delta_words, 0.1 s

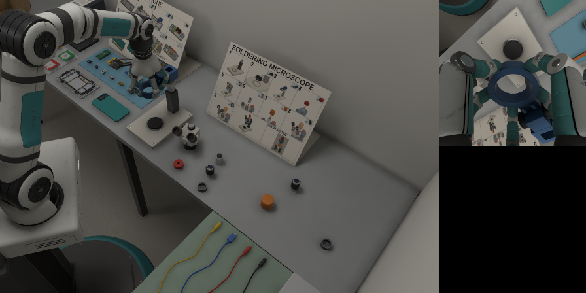R -233 959 1010, -1 100 0, 65 1 76, 63, tips 0 -38 145, 37 -12 146, 24 32 146, -24 32 146, -37 -11 146. Base. Camera 1930, 1 79 62, 100 -2 0

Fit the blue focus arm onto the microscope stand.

R down 2 tipaway 1 tipright 1 close 15t500533483i456514472m471461470r530463471l544514472 B500500500
